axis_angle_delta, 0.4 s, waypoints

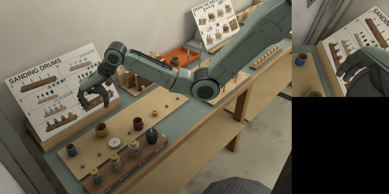R 604 418 187, 1 0 -100, 78 62 0, 64, tips 19 14 149, 31 97 150, 8 97 150, -13 49 79. Base. Camera -126 736 815, 60 -49 -63, -68 -72 -9

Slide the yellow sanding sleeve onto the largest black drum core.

position: -0.3 1.1 -9.1; rotation: 0.49 -0.23 0.84 1.0; gripper: 6.4; thumb: 0.0 -0.1 0.0; index: 0.0 0.0 0.0; ring: 0.0 0.0 0.0
base: 0.0 0.0 0.0
